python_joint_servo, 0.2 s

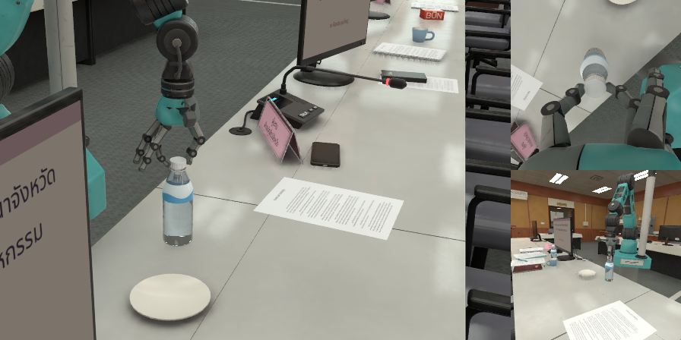R joints -66 24 131 1 26 159, 169 321 184, 1 -1 -100, -7 -100 1, 24, tips 0 -21 122, 19 71 120, 0 18 123, -19 71 119. Camera 1225 -114 650, -80 46 -39, 48 88 5
arm.servo_j([-1.144, 0.412, 2.280, 0.011, 0.452, 2.779])
arm.gripper.move(0.024)
arm.move_thumb(0.000, -0.021, 0.122)
arm.move_index(0.019, 0.071, 0.120)
arm.move_middle(0.000, 0.018, 0.123)
arm.move_ring(-0.019, 0.071, 0.119)

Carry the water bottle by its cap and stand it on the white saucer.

arm.servo_j([-1.100, 0.382, 2.267, 0.011, 0.494, 2.735])
arm.gripper.move(0.009)
arm.move_thumb(0.000, -0.006, 0.116)
arm.move_index(0.019, 0.070, 0.120)
arm.move_middle(0.000, -0.006, 0.113)
arm.move_ring(-0.019, 0.066, 0.121)
